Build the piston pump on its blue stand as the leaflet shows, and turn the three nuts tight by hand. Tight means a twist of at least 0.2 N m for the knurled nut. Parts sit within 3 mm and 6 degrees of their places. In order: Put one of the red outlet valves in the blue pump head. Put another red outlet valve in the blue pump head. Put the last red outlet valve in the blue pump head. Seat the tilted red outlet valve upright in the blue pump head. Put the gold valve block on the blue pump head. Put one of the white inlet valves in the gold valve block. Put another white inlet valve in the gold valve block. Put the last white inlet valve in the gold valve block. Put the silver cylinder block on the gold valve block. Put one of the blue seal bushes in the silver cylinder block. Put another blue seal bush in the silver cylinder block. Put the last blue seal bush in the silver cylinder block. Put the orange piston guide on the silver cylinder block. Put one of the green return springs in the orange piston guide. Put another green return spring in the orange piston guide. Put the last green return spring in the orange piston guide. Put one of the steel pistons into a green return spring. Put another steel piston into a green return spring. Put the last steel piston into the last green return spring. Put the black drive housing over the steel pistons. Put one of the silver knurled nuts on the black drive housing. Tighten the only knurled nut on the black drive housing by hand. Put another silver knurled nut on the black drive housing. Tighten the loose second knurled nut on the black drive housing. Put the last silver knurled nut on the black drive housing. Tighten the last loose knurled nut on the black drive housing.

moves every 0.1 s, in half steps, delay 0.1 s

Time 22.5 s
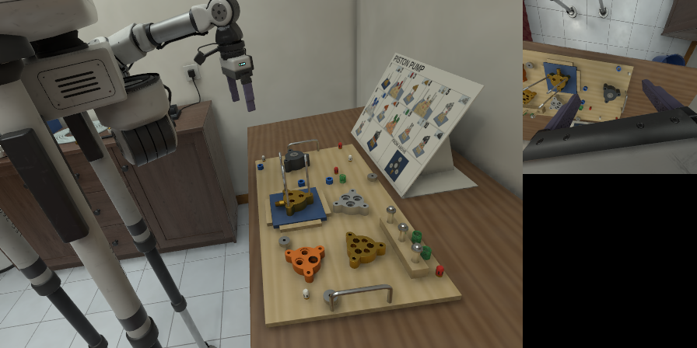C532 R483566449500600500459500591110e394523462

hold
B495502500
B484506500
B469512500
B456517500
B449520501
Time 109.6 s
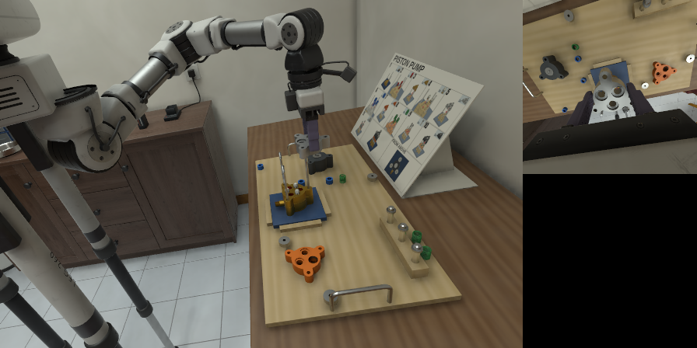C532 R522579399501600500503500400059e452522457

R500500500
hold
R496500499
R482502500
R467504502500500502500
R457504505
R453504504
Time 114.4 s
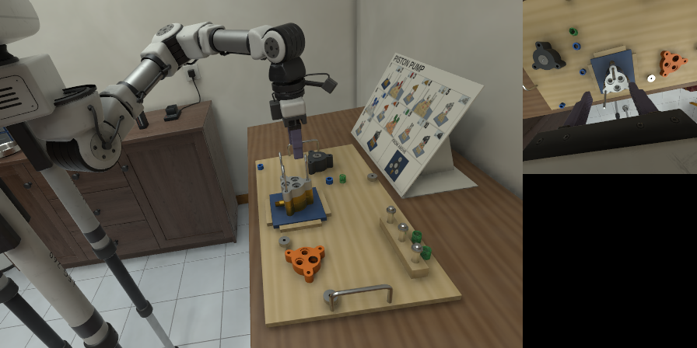C532 R515583405500600500504500400066e444523462

R586532584500498500467
R581562579
R563588563502498498500
R538612537502496498500
R516618514
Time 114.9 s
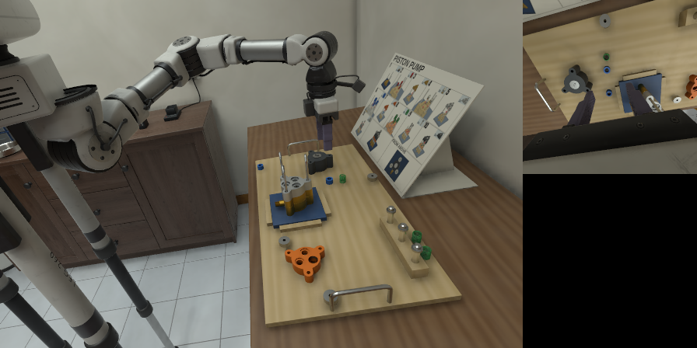C532 R534596423499600500506500400049e451531461

R504608502
R500586500
R498560500
R500536500
hold
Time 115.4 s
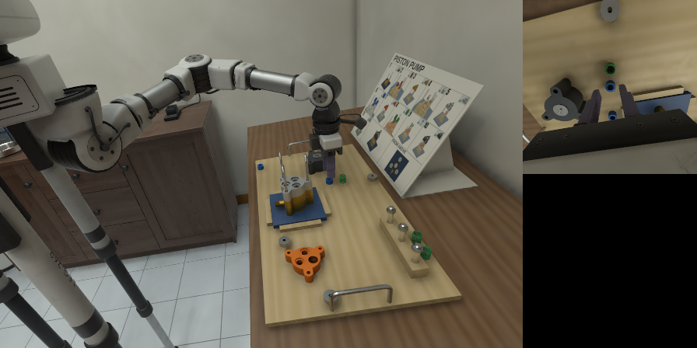C532 R535618424499600500507500400033e454543462

R500504500
hold
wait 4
R498500500
hold
hold
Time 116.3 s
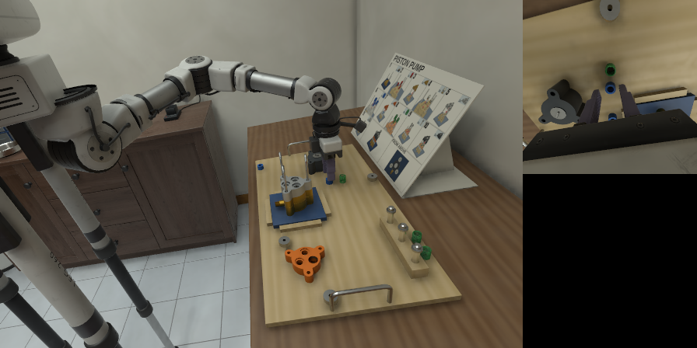C532 R535620424500600500507500400033e454544462

hold
R502514500
R502526500500498498480
R502524498
hold
R500500500
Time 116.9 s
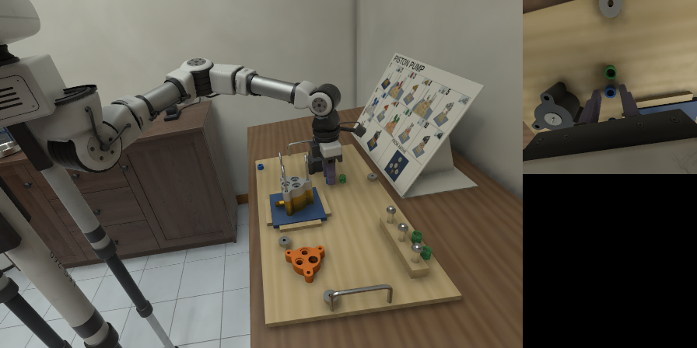C532 R535623424500600500508500400033e454546462

hold
hold
R500496500
R500472500
R500442500
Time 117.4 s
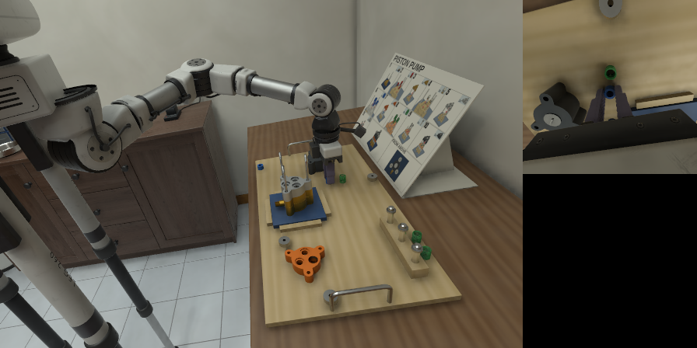C532 R535623424500600500508500400019e454546462

R502406500501502496490
R498384498499502492500e473448507
R482376484499502490500e463444509
R460386467502502488500
R434410445502502488500
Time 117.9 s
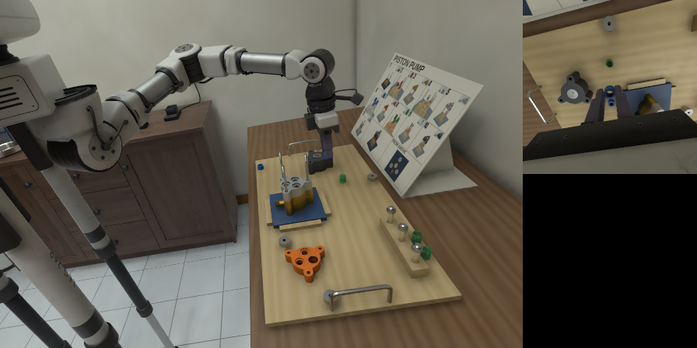C532 R534599423506600500507500400019e449534463

R414436430500502488500
R403452423500502488500
R405468423499502490500e456488512
R420514435501502494500e482530518
R441564454499500496500e496548518
